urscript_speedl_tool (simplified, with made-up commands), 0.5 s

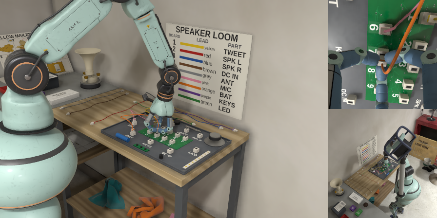R -13 572 1115, -16 98 7, 91 12 41, 7, tips 0 -13 132, 13 5 132, -7 3 130. Base. Camera 603, 1 39 92, 100 -2 0

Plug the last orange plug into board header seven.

speedl(in_tool([0.000, 0.001, 0.003, 0.00, 0.00, 0.00]), a=5)
rq_move(255)
set_thumb([0.000, 0.004, -0.003])
set_index([-0.004, -0.002, -0.003])
set_middle([0.004, -0.002, -0.002])
set_base([0.000, 0.000, 0.000])
